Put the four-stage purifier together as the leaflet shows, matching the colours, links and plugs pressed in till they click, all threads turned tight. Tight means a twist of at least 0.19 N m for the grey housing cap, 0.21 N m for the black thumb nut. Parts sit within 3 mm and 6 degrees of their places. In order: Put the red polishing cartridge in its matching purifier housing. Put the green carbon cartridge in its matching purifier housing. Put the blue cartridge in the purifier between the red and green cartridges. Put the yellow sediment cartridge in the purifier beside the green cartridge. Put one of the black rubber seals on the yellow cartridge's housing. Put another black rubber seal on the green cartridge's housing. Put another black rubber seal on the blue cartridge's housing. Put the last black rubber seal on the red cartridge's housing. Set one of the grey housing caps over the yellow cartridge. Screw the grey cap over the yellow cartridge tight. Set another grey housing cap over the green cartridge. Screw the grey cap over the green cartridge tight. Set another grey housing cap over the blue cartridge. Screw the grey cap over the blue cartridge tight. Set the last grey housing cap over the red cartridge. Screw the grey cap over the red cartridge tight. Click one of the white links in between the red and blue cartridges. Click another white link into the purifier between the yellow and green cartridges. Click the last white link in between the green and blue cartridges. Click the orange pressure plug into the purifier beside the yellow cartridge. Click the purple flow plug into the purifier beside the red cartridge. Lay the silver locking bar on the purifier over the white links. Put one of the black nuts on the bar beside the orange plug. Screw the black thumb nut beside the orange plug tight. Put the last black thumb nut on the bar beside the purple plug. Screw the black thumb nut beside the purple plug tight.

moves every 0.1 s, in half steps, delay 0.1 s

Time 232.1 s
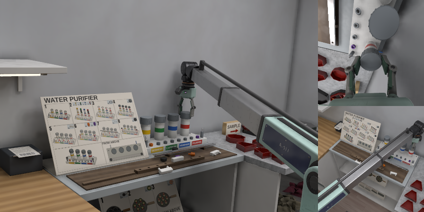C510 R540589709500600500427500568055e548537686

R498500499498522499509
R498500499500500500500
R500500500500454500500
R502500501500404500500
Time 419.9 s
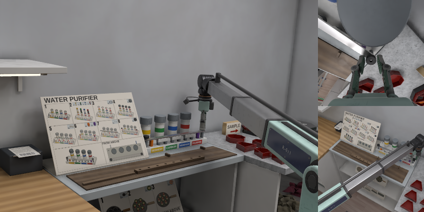C510 R562603703500600500498500600034e568550680

R500500500500354500500
R500500500500354500500
R500500500500354500500
R500500500500354500500
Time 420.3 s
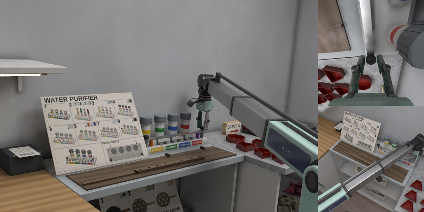C510 R562603704500600500425500566034e568550680

R500500500500354500500
R500500500500354500500
R500500500500354500500
R500500500500354500500
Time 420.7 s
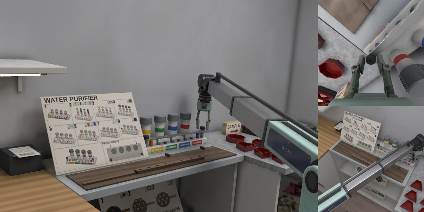C510 R562603704500600500401500488034e568550680

R500500500500354500500
R500500500500354500500
R500500500500354500500
R500500500500354500500
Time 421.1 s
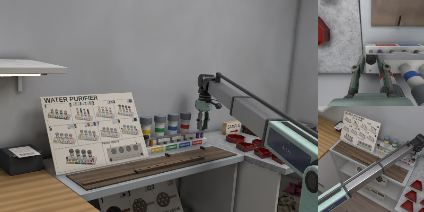C510 R562603704500600500442500418034e568550680

R500500500500354500500
R500500500500354500500
R500500500500354500500
R500500500500354500500
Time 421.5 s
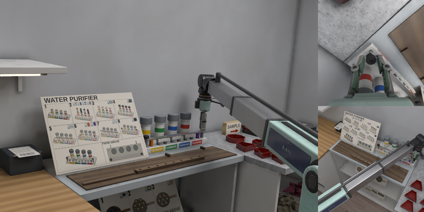C510 R562603704500600500522500402034e568550680

R500500500502354501500
R500500500502354501500
R500500500502362501500
R500500500500400500500
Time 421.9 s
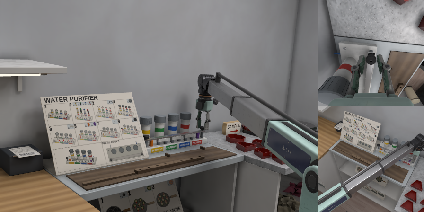C510 R562603704500600500587500451034e568550680

R500500500500444500500
hold
hold
hold
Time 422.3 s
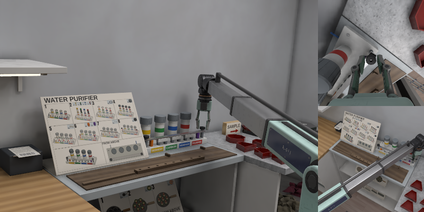C510 R562603704500600500598500483034e568550680

hold
R500500500500500500466
R500500500500506500500
R500500500500544500500
R500500500500590500500
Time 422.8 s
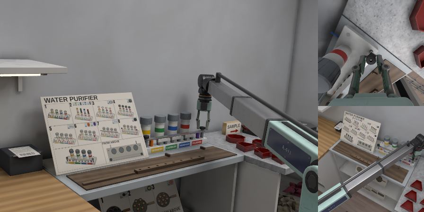C510 R562603704500600500598500481025e568550680

R500500500500626500500
R500500500500640500500
R500500500500646500500
R500500500500646500500
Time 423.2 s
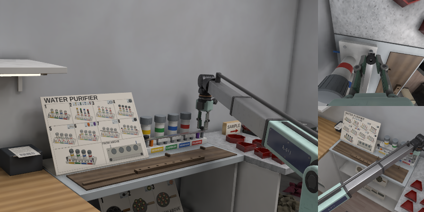C510 R562603704500600500564500423025e568550680

R500500500500646500500
R500500500500646500500
R500500500500646500500
R500500500500648500500
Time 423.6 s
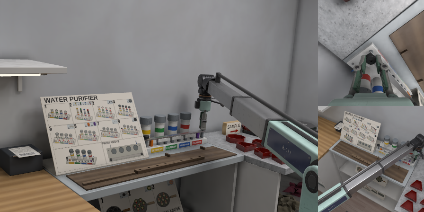C510 R562603704500600500486500401025e568550680

R500500500500648500500
R500500500500646500500
R500500500500646500500
R500500500500646500500
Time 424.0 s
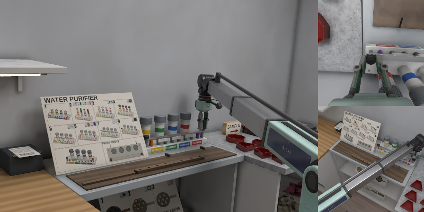C510 R562603704500600500417500444025e568550680

R500500500500648500500
R500500500500646500500
R500500500500646500500
R500500500500646500500
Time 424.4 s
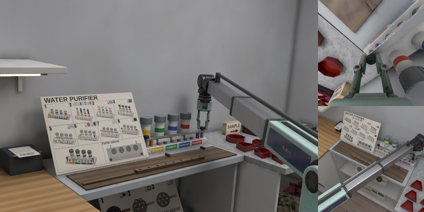C510 R562603704500600500403500524025e568550680

R500500500500648500500
R500500500500648500500
R500500500500646500500
R500500500500646500500
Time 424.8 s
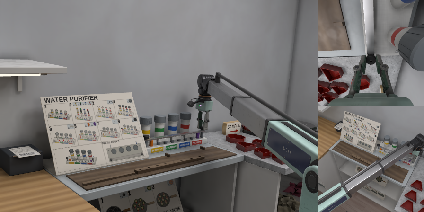C510 R562603704500600500454500589025e568550680

R500500500500646500500
R500500500500640500500
R500500500500602500500
hold
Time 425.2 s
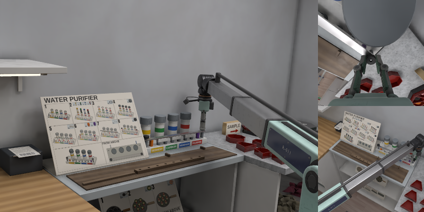C510 R562603704500600500532500595025e568550680

hold
R500500500500506500500
hold
hold
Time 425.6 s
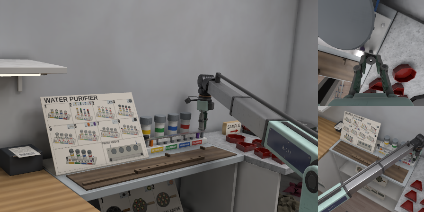C510 R562603704500600500547500588025e568550680

hold
R500500500500500500510
R500500500500494500508
R500500500500454500500
R500500500500408500500
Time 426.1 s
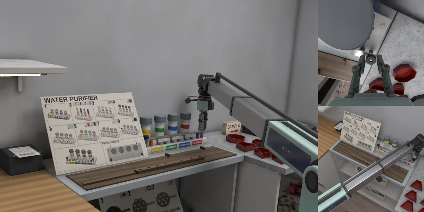C510 R562603704500600500545500589035e568550680

R500500500500372500500
R500500500500358500500
R500500500500354500500
R500500500500354500500
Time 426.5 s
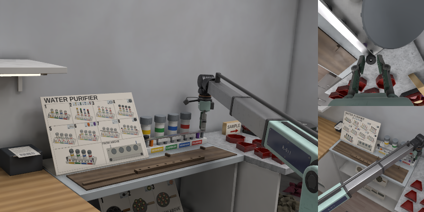C510 R562603704500600500478500597033e568550680

R500500500500354500500
R500500500500354500500
R500500500500354500500
R500500500500354500500
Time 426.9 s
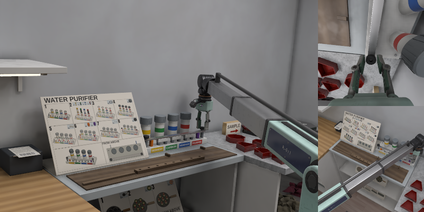C510 R562603704500600500413500549033e568550680

R500500500500354500500
R500500500500354500500
R500500500500354500500
R500500500500354500500
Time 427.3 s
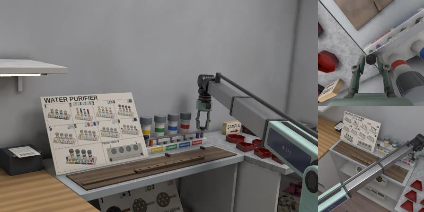C510 R562603704500600500405500468033e568550680

R500500500500354500500
R500500500500354500500
R500500500500354500500
R500500500500354500500
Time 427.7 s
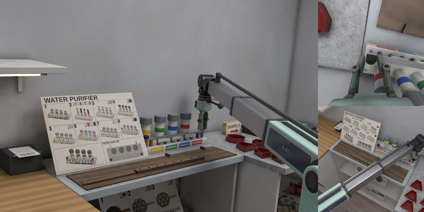C510 R562603704500600500460500408033e568550680

R500500500500354500500
R500500500500354500500
R500500500500354500500
R500500500500354500500
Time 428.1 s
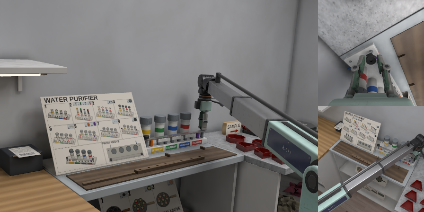C510 R562603704500600500542500409033e568550680

R500500500500354500500
R500500500500362500500
R500500500502400501500
R500500500502444501500
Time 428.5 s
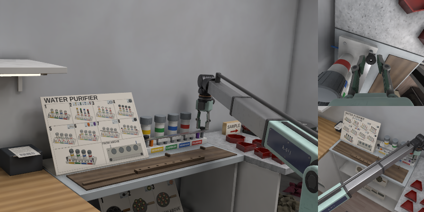C510 R562604704500600500595500467033e568550680

hold
hold
hold
hold
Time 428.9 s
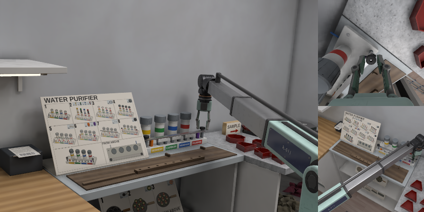C510 R562603704500600500599500483033e568550680

R500500500500500500467
R498500499500506500500
R498500499500544500500
R500502500500590500500
R500502500500626500500
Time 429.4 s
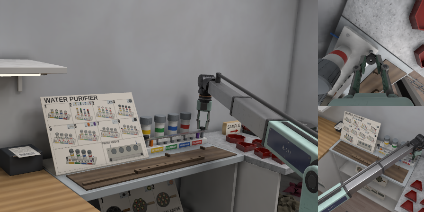C510 R562603704500600500596500471027e568550679

R500502500500640500500
R500502500500646500500
R500502500500646500500
R498502499500646500500
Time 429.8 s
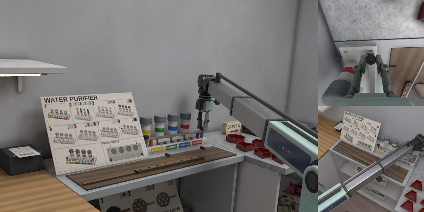C510 R562604704500600500547500412027e568550679

R500502500499646502500
R500502500499646502500
R500502500499648502500
R500502500500648500500
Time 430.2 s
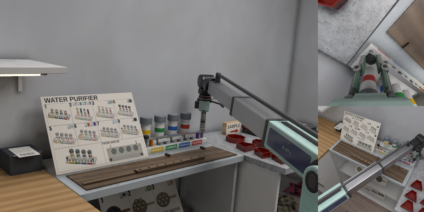C510 R562604704500600500466500406027e568550680

R498502499500648500500
R498502499500646500500
R500502500500646500500
R500502500500646500500
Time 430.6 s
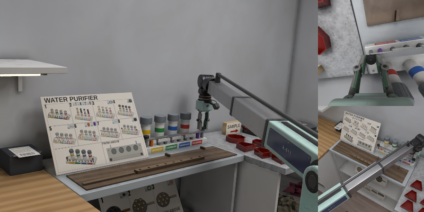C510 R562604704500600500407500463027e568550680

R500502500500646500500
R500502500500646500500
R500502500500646500500
R500502500500648500500
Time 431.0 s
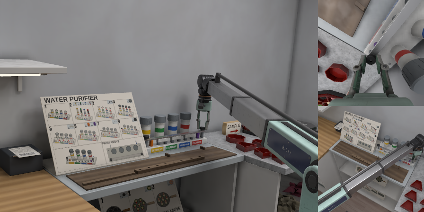C510 R562604704500600500410500544027e568550680

R500502500500648500500
R500502500500648500500
R500502500500646500500
R500502500500646500500
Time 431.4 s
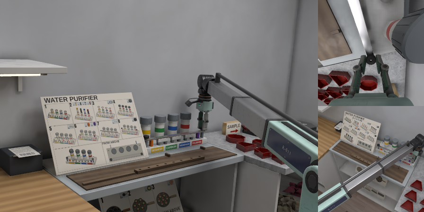C510 R562604704500600500473500596027e568550680

R500502500500638500500
R500502500500600500500
R500500500500556500500
hold
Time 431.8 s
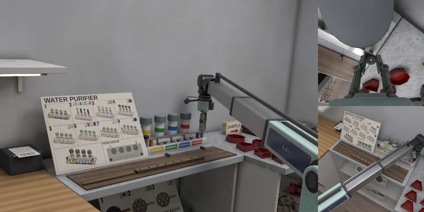C510 R562604704500600500542500591027e568550680

hold
hold
hold
R500500500500502500510
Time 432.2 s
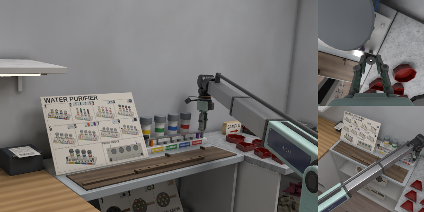C510 R562604704500600500547500588027e568550680

R500500500500494500507
R500500500500454500500
R500500500500408500500
R500500500500372500500
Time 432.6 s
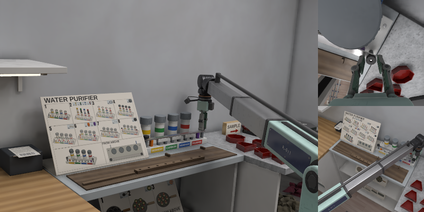C510 R562604704500600500527500596034e568550680

R500500500500358500500
R500500500500354500500
R500500500500354500500
R500500500500354500500
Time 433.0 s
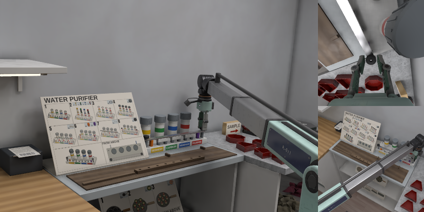C510 R562604704500600500449500586034e568550680

R500500500500354500500
R500500500500354500500
R500500500500354500500
R500500500500354500500
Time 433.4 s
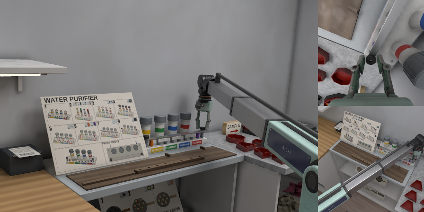C510 R562604704500600500402500519034e568550679

R500500500500354500500
R500500500500354500500
R500500500500354500500
R500500500500354500500
